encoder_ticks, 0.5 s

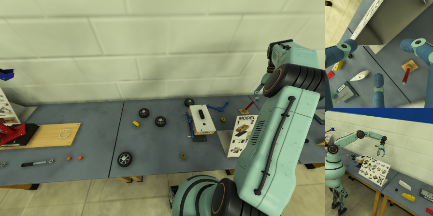R joints 36 50 48 -22 95 -45, 430 -427 314, -45 -18 -88, 87 14 -47, 72, tips 0 -44 146, 38 22 147, -38 22 147. Torso joints 322. Base. Camera 44 204 767, 62 -4 -78, -7 -100 0
2453,2614,2599,1800,3125,1534,72,0,-44,146,38,22,147,-38,22,147,322,0,0,2048

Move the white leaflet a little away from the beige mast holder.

2518,2671,2527,1859,3214,1575,73,0,-44,146,38,22,147,-38,22,147,322,0,0,2048
